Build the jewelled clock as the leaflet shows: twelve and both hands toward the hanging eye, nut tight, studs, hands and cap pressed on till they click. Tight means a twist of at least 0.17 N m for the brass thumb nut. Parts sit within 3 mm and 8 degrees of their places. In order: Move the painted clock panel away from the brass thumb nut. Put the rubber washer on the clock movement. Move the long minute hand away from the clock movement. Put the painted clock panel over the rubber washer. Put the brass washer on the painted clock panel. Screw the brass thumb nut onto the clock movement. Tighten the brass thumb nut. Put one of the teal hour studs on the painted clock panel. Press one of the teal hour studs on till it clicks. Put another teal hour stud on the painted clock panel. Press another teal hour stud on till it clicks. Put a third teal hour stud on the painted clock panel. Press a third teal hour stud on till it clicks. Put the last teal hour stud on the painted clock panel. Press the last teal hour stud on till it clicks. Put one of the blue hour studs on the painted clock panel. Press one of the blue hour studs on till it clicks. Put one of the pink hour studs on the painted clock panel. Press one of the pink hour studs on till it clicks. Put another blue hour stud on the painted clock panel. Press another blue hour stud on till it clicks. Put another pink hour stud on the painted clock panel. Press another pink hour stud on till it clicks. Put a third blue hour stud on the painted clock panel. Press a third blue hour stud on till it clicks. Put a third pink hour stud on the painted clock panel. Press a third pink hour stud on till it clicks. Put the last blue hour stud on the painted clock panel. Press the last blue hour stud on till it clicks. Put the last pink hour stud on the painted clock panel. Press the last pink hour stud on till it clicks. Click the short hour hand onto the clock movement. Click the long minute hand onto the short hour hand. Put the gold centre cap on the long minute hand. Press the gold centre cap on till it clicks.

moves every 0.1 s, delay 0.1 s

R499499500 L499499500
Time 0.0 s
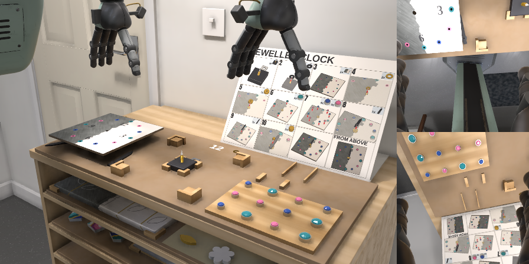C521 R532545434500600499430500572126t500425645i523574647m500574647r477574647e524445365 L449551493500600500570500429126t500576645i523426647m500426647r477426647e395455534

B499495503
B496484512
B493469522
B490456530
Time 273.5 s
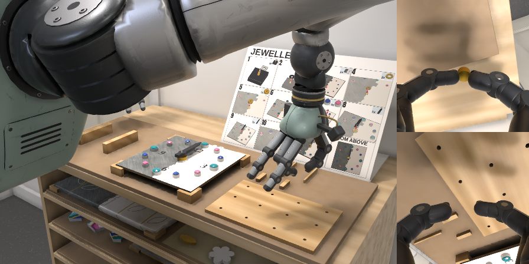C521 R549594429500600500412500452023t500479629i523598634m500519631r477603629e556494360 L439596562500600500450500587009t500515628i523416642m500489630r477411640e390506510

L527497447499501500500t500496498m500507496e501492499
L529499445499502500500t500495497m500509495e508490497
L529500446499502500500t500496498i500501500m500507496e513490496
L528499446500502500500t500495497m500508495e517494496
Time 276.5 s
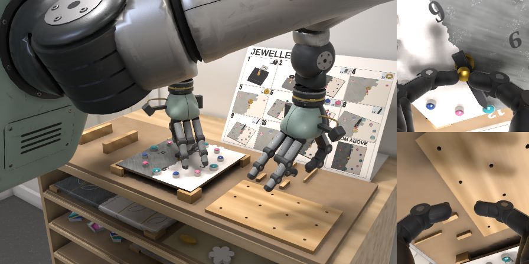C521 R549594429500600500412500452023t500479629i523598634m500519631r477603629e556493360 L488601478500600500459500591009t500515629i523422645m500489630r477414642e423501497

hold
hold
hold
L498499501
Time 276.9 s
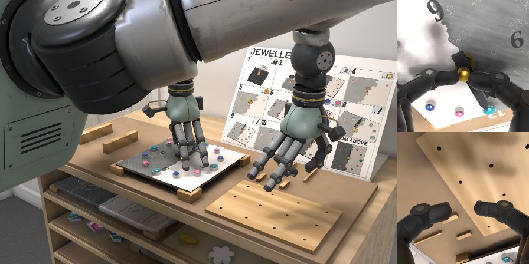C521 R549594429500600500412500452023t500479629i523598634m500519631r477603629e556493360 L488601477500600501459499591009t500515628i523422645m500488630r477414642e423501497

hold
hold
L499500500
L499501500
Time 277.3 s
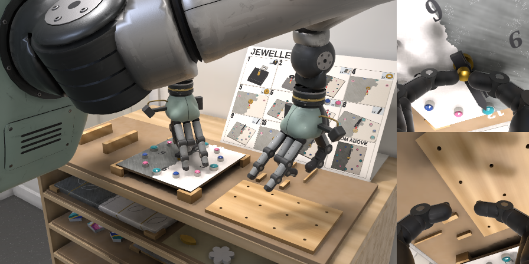C521 R549594429500600500412500452023t500479629i523598634m500519631r477603629e556493360 L488601478500600501459500591009t500515628i523422645m500489630r477414642e423501497

hold
hold
L499500500
hold
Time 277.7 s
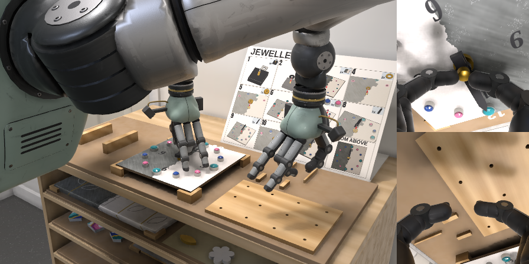C521 R549594429500600500412500452023t500479629i523598634m500519631r477603629e556493360 L488602478500600501459499591009t500515628i523422645m500488630r477414642e423501497

hold
Lt500497499m500504498
Lt500499500m500502500
Lt500501500m500499500
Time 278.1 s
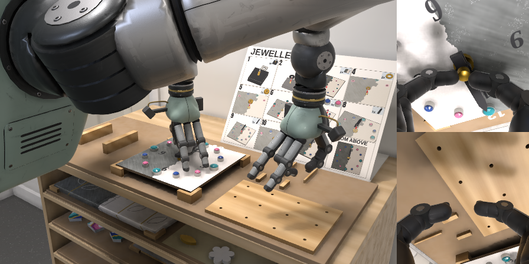C521 R549594429500600500412500452023t500479629i523598634m500519631r477603629e556493360 L488602478500600501459499591009t500515629i523422645m500488630r477414642e423501497

hold
Lt500501500
L498498499t500501500m500499500
L498491498t500504500m500497500
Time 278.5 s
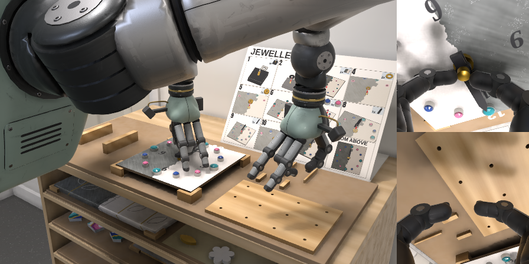C521 R549594429500600500412500452023t500479629i523598634m500519631r477603629e556493360 L488602478500600501459499591012t500516629i523422645m500487630r477414642e423501497

L498485497t500506500m500495500
L500489492t500504500i500494497r500496497
L503498487500499500500t500501500i500486492r500491494
L503506490i500483490r500491493
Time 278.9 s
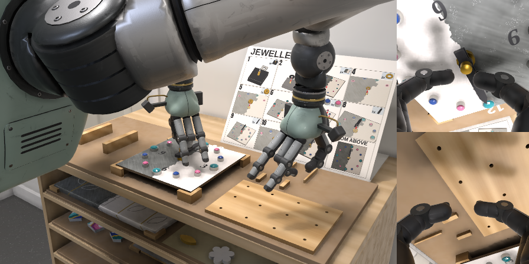C521 R549594429500600500412500452023t500479629i523598634m500519631r477603629e556493360 L488598475500600501459500591021t500521629i523419644m500482631r477412641e424500496

L501509497i500487491r500491493
L499510500i500488491r500492493
L498511499r500490492
L498510499t500501503
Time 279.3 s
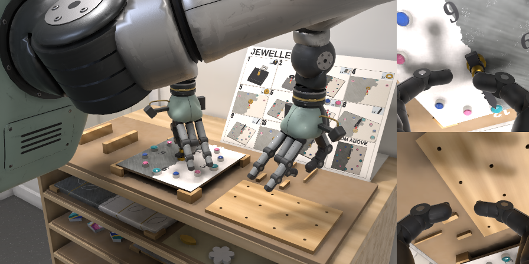C521 R549594429500600500412500452023t500479629i523598634m500519631r477603629e556493361 L489601474500600501458499591020t500519626i523402633m500482631r477404635e426501496

Lr500496496
Lt500503506
hold
L499507497t500507507m500497500
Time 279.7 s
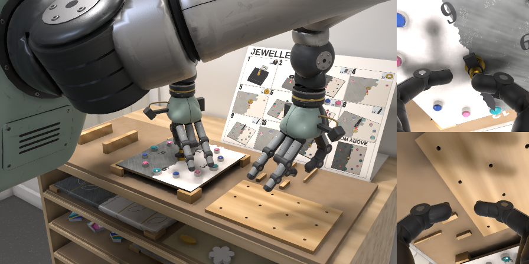C521 R549594429500600500412500452023t500479629i523598634m500519631r477603629e556493361 L489601474500600502458498591019t500518625i523399630m500482631r477398630e426502496

L499502498t500512508i500499499m500494500
L499498498498501500500t500518509m500491500r500499500
L496494502499502500500t500522507i500499499m500489500
L491491507499504500500t500527508m500489504e491491504
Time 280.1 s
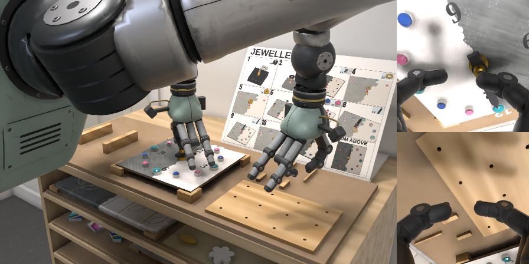C521 R550594428500600500412500452023t500479629i523598634m500519631r477603629e556493360 L489599474500600501460499591039t500529631i523398629m500473631r477397629e425500496

L482489513499510500500t500524509m500488509e483489508
L474485519500515499500t500508509m500491512e474485511
L467483524500521499500t500499507m500492510
L461480529500525500500t500495504
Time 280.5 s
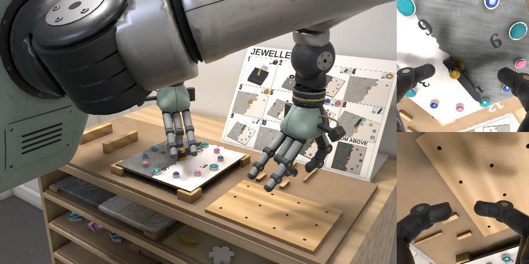C521 R549594429500600500412500452023t500479629i523598634m500519631r477603629e556493361 L481595480500600501476499597071t500549640i523398629m500460641r477398629e418496499

L457478533500527501500
L456477535500528500500t500497500
L455477536500529500500e450482506
L456478534500528501500t500499500e455485502
